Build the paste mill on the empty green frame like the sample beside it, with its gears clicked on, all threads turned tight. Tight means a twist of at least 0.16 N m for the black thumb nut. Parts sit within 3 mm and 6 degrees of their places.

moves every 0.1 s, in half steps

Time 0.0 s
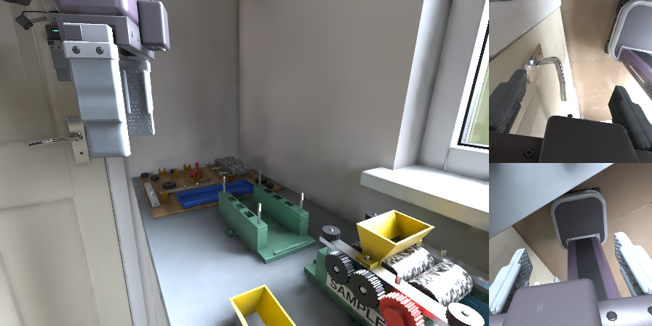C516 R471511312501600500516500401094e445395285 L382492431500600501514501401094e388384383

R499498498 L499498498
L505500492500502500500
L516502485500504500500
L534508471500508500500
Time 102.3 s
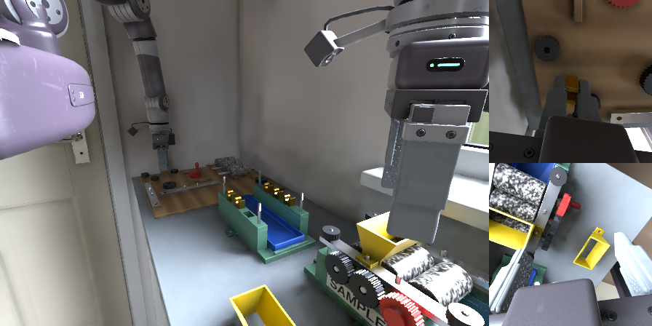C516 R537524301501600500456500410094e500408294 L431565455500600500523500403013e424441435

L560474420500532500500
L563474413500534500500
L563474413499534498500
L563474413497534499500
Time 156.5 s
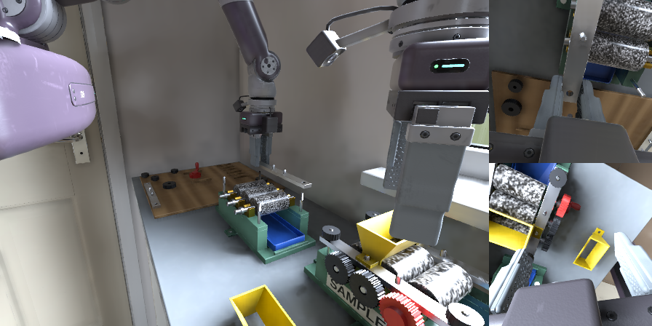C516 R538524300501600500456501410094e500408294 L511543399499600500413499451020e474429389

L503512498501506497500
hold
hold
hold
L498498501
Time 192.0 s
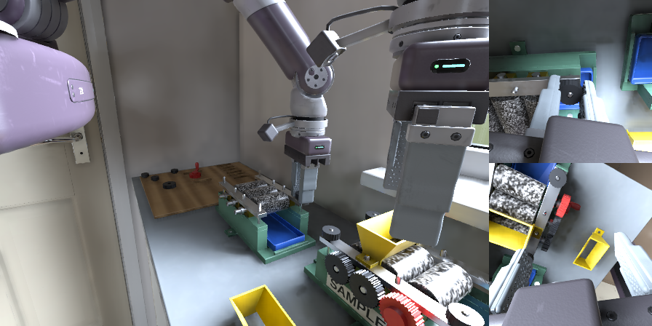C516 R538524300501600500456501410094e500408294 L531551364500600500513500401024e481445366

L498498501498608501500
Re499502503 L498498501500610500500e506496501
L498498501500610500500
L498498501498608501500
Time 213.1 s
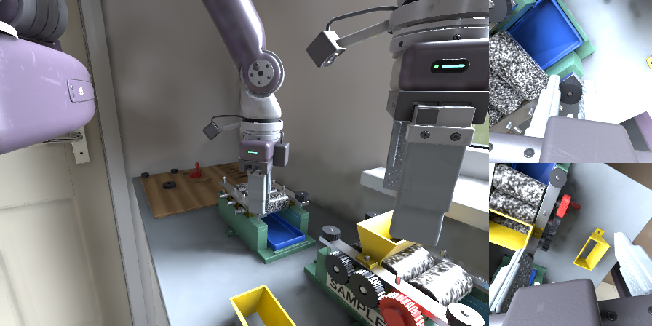C516 R538524300501600500456501410094e501407294 L508550352500600500466500406024e467437358

L497500499498610501500
L497500499498608501500
L497500499498608501500
L497500499498606501500
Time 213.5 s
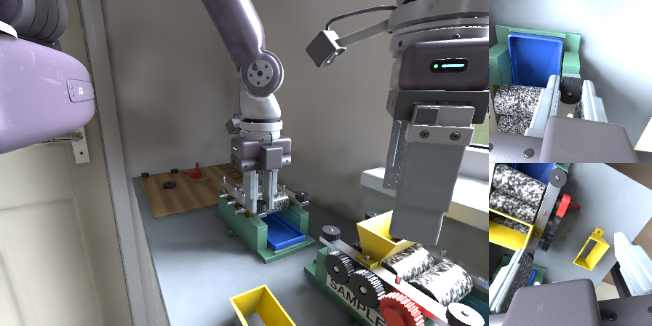C516 R538524300501600500456501410094e501407294 L508550352500600501405501470024e468437358

L497500499498608501500
L497500499498608501500
L497500499498608501500
L497500499498608501500
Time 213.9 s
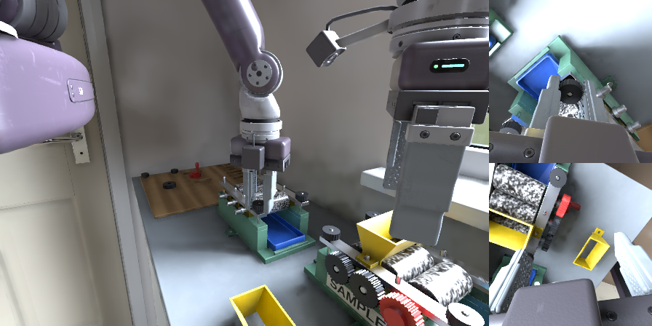C516 R538524300501600500456501410094e501407294 L508550352501600500412501548024e468436358

L497500499499608503500
L497500499499608503500
L497500499498598501500
L497500499498582501510
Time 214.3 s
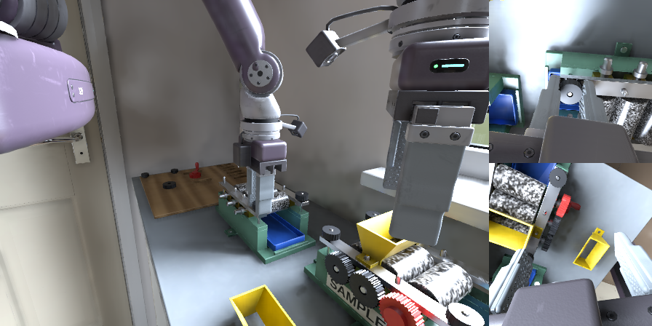C516 R538524300501600500456501410094e501407294 L508550352500600500470500595024e468436359

L497500499500548500500
hold
hold
hold
hold
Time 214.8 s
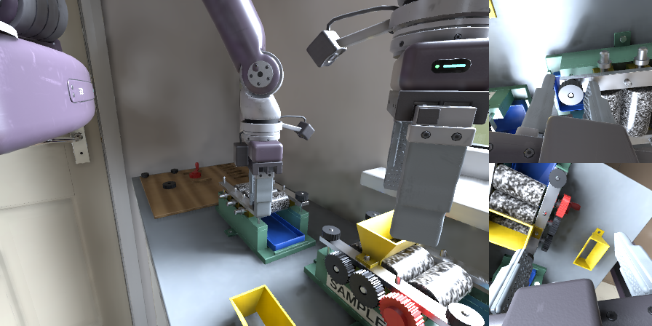C516 R538524300501600500456501410094e501407294 L508551352500600500483500599034e468437358

L498498501500466500500
Re502502499 L498498501500430500500e495506503
L498498501500408500500
L496498501500396500500
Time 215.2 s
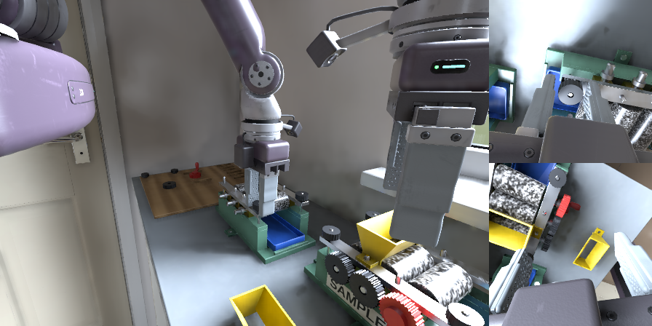C516 R538524300501600500456501410094e501407294 L508551352500600500450500587034e467437359

L496498501502392499500
L498498501502390499500
L498498501500392500500
L497500502500392500500
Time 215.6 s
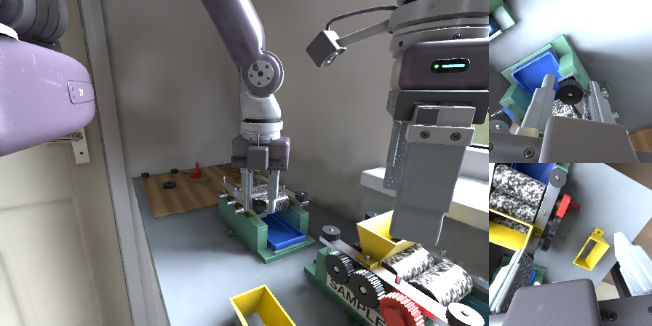C516 R538524300501600500456501410094e501407294 L508550352500600500401500512034e467437359

L496500501500392500500
L497498499500390500500
L498498501502392499500
L498498501502392499500
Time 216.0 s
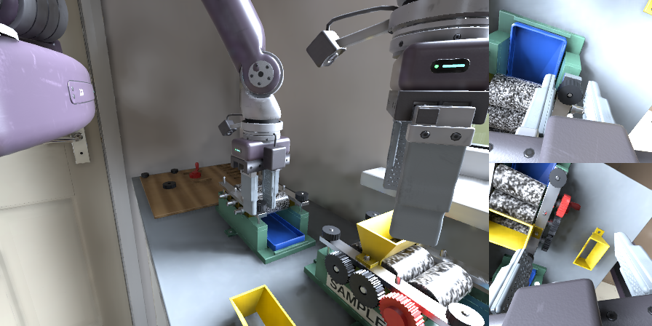C516 R538524300501600500456501410094e501407294 L508551352500600500424500435034e468437359

L497498499500392500500
L496498501500392500500
L497498502500392500500
L498498501500392500500
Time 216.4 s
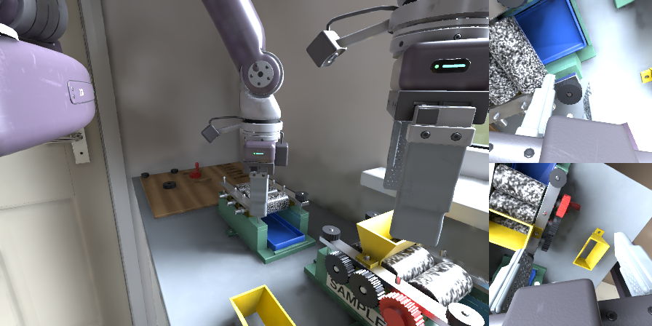C516 R538524300501600500456501410094e501407294 L508550352500600500496500400034e468437359

L498498501500390500500
L497498499502390499500
L496498501502390499500
L497498499500392500500
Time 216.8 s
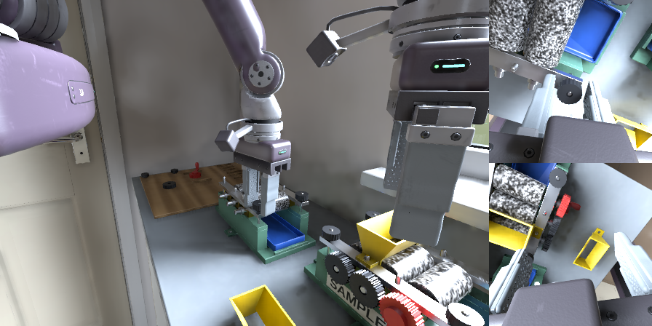C516 R538524300501600500456501410094e501407294 L508550352500600500572501430034e468437358

L498498501500392500500
L498498501502392499500
L498498501502392499500
L498498501501390497500
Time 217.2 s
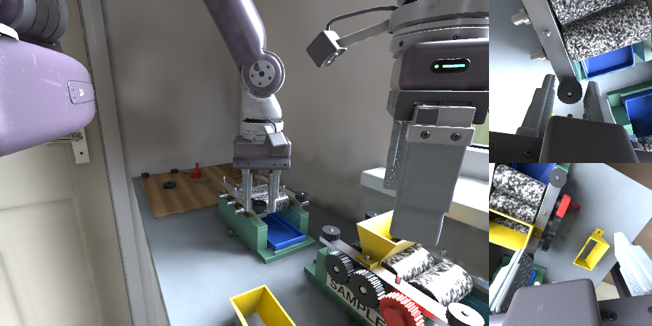C516 R538524300501600500456501410094e501407294 L508550352499600500600501495034e468437358

L496500501501392497500
L496498501500394500500
L498498501500402500500
L498498501500418500500
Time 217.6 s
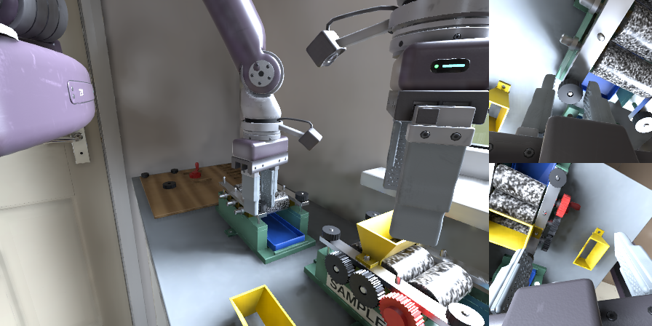C516 R538524300501600500456501410094e501407294 L508550352500600500572500569034e468437359

L496498501500454500500
L496498501502484499500
hold
L498498501500500500479
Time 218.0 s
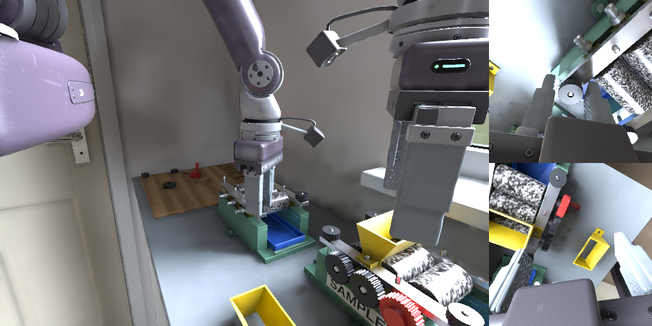C516 R538524300501600500456501410094e501407294 L508550352500600500549500587034e468436358

hold
hold
hold
L497500499500506500500
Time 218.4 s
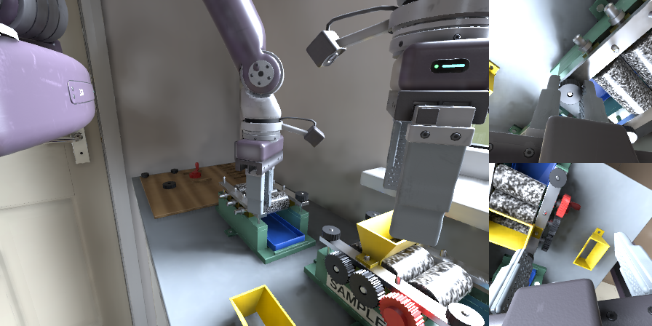C516 R538524300501600500456501410094e501407294 L508550352500600500549500587024e468437358

Re502500499 L497500499500536500500e494506502
L497500499500568500500
L497500499498590501500
L497500499498604501500
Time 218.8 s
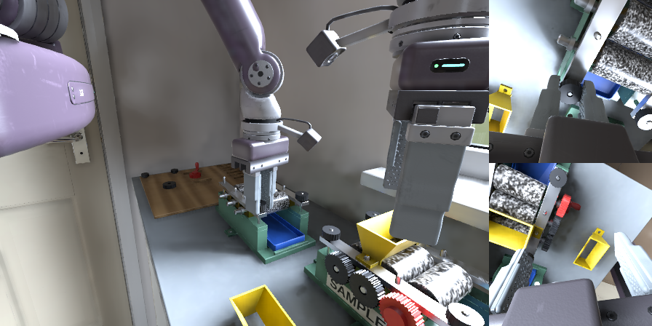C516 R538524300501600500456501410094e501407294 L508550352500600500582500558024e467437358

L497500499498608501500
L497500499498610501500
L497500499498610501500
L497498499498608501500
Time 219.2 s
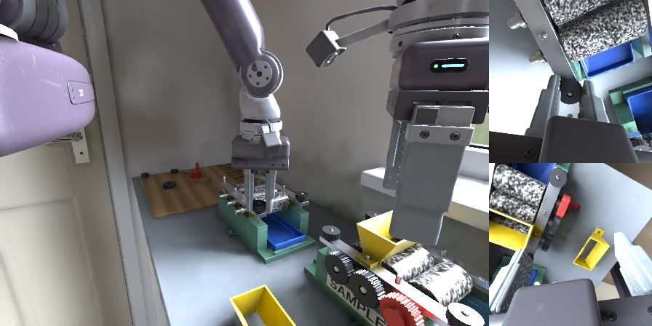C516 R538524300501600500456501410094e501407294 L508550352501600500598499479024e467437358

L497498499499610503500
L497498499499610503500
L497498499499610503500
L497498499498606501500
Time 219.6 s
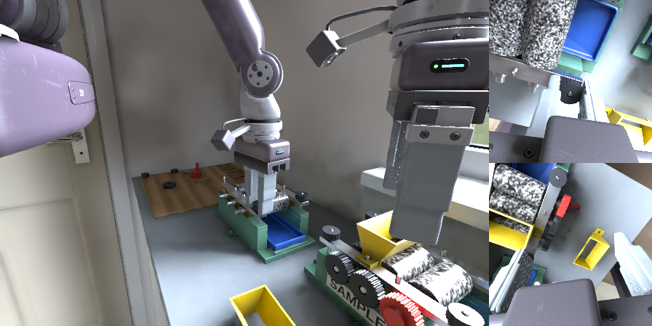C516 R538524300501600500456501410094e501407294 L508550352500600500550500413024e468437358

L497498499498606501500
L497498499500608500500
L497498499500610500500
L497498499498610501500
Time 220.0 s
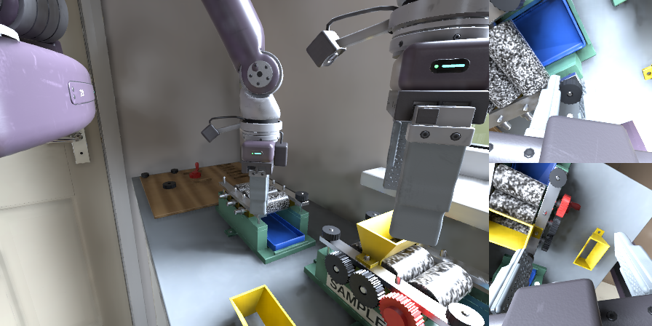C516 R538524300501600500456501410094e501407294 L508551352500600500470500404024e468437358

L497498499498610501500
L497498499498608501500
L497498499498608501500
L497498499498608501500
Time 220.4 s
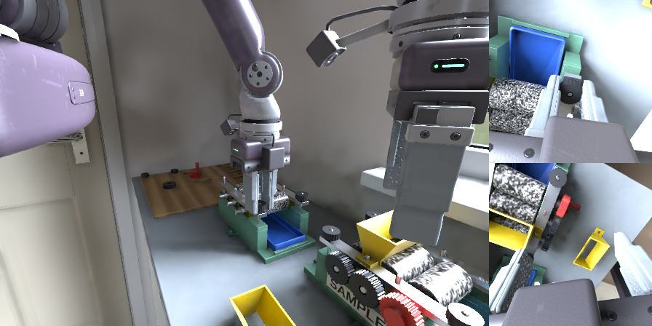C516 R538524300501600500456501410094e501407294 L508551352500600500409501458024e468437358

L497498499498608501500
L497498499498608501500
L497498499498608501500
L497498499498608501500
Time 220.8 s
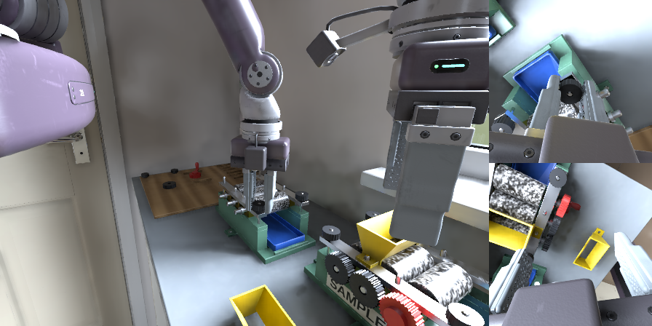C516 R538524300501600500456501410094e501407294 L508551352501600500408501538024e468437359

Re503502501 L497498499500608500500e496506501
L497498499500606500500
L497498499500598500500
L497498499500582500510
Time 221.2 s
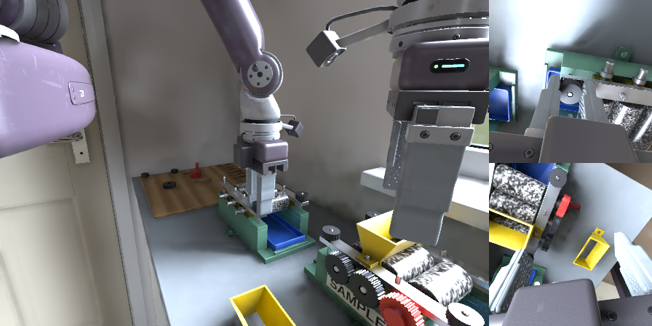C516 R538524300501600500456501410094e501407294 L508551352501600500462500593024e467437359

L497498499501548502500
L497498499501516502500
hold
hold
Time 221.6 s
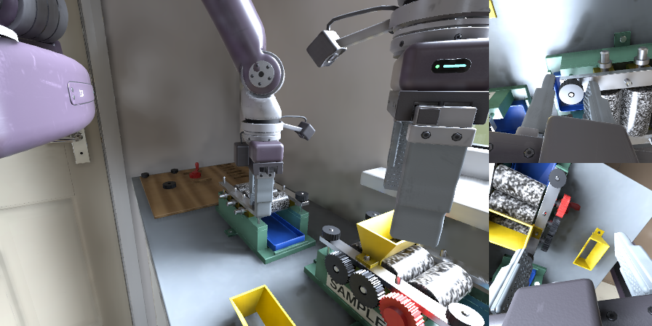C516 R538524300501600500456501410094e501407294 L508551351500600500483500599034e468437358

L497498502
hold
hold
hold
L498498501499466498500
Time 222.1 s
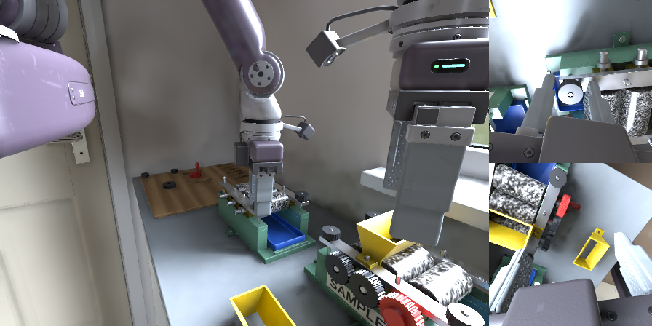C516 R538524300501600500456501410094e501407294 L508551352500600500483500598034e468437358

L498498501499430498500
L496498501500408500500
L496498501500398500500
L498498501502392499500
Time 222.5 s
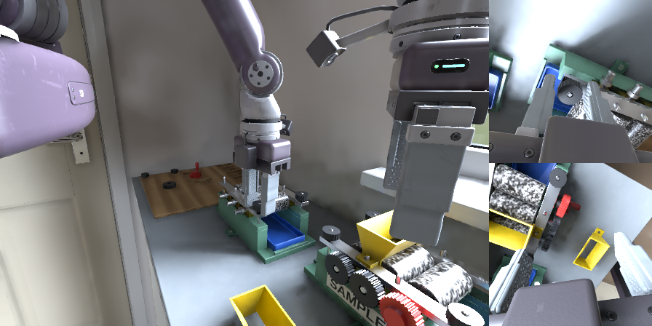C516 R538524300501600500456501410094e501407294 L508550352500600500427500568034e467437359

L498498501502392499500
L497500499500392500500
L497498499500390500500
L497498502500392500500
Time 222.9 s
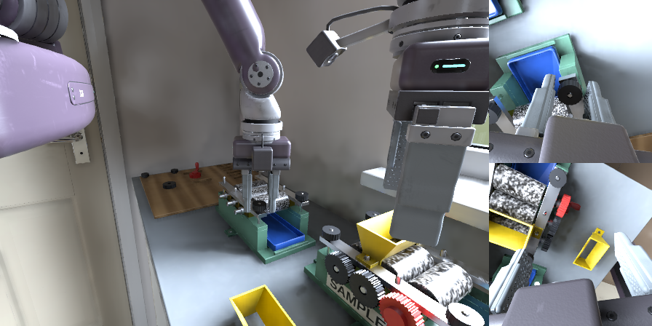C516 R538524300501600500456501410094e501407294 L508551351500600500400500491034e468437358

L497498502500392500500
L498498501500392500500
L497498499500392500500
L497498499502392499500
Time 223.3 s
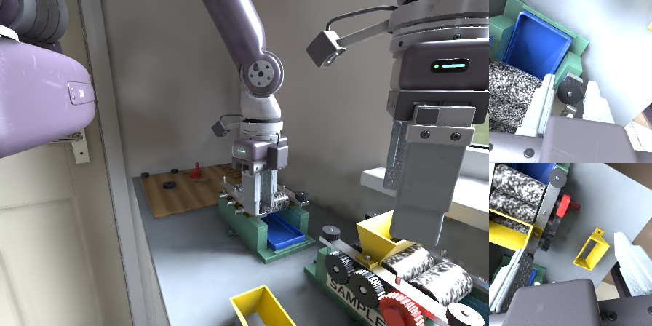C516 R538524300501600500456501410094e501407294 L508550352500600500439500421034e468437359

L498498501502392499500
L497498502500392500500
L497498502500390500500
L498498501500392500500
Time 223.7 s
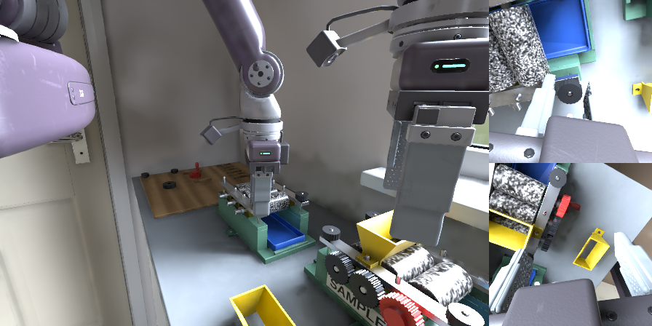C516 R538524300501600500456501410094e501407294 L508550352500600500517500401034e468437359

L497498499500392500500
L497500499500392500500
L496500501502392499500
L497498502502392499500
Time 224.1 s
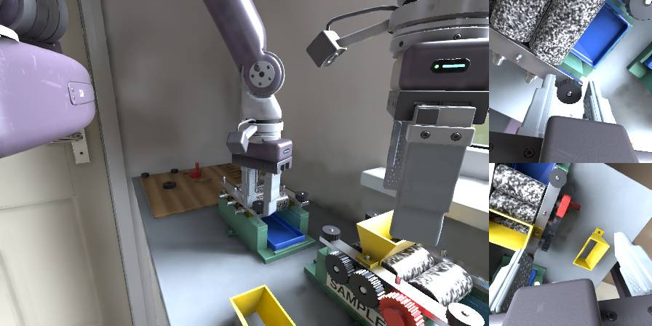C516 R538524300501600500456501410094e501407294 L508551352500600500584500446034e468437358

Re502500499 L498498501500392500500e494504502
L498498501500390500500
L498498501501390497500
L497498499502392499500
